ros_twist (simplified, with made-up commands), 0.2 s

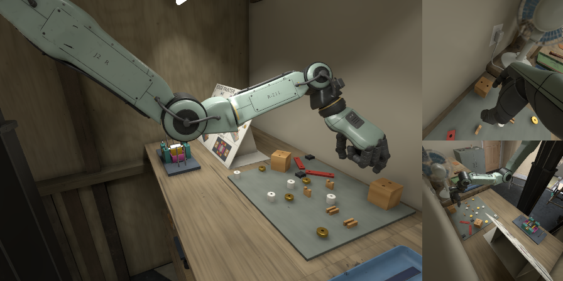R 819 52 959, 22 23 -95, 49 -87 -10, 46, tips 20 12 148, 20 100 150, 8 53 90, -13 49 79. Base. Camera 383 -501 1277, 6 93 -37, 99 -9 -7

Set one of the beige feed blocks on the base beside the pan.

twist: {linear: {x: 0.146, y: -0.106, z: -0.034}, angular: {x: 0.07, y: -0.07, z: -0.39}}
gripper: {position: 0.045}
thumb: {thumb_x: 0.000, thumb_y: 0.000, thumb_z: 0.000}
index: {index_x: 0.000, index_y: 0.000, index_z: 0.000}
middle: {middle_x: 0.000, middle_y: 0.000, middle_z: 0.000}
ring: {ring_x: 0.000, ring_y: 0.000, ring_z: 0.000}
cmd_vel: {linear: {x: 0.000, y: 0.000}, angular: {z: 0.00}}
